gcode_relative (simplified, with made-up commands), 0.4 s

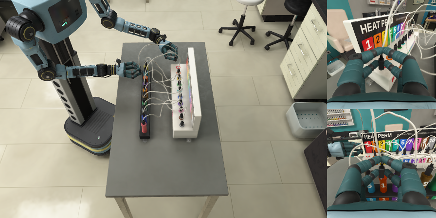R 439 116 171, 86 51 -3, 50 -86 -5, 0, tips 18 -7 128, 19 6 128, -19 12 131, -19 -12 131. L 566 339 159, 91 -39 -12, -40 -91 -7, 0, tips 18 9 128, 19 -3 127, -19 -12 130, -19 12 130. Base. Camera 1104 -764 1306, -28 50 -82, 87 49 0

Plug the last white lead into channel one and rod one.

T1 G91 G1 X13.6 Y8.8 Z-1.4 A-2.1 B-1.4 C-0.1 S0.0
T2 G91 G1 X14.7 Y-6.1 Z-1.5 A-3.3 B-1.8 C0.0 S0.0
